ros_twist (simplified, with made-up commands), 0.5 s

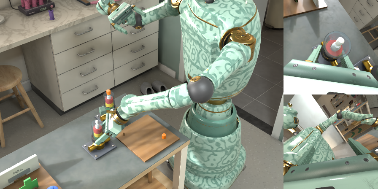R 386 -148 364, -33 94 -7, 87 28 -40, 110. L 680 181 66, 62 -23 -75, -34 -94 1, 59. Camera 939 1280 1141, -30 -73 -61, -92 38 -1

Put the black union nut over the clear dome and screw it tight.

right_twist: {linear: {x: 0.000, y: 0.000, z: 0.000}, angular: {x: 0.00, y: 0.00, z: 0.00}}
right_gripper: {position: 0.110}
left_twist: {linear: {x: 0.004, y: -0.004, z: 0.003}, angular: {x: 0.00, y: 0.00, z: -0.80}}
left_gripper: {position: 0.056}
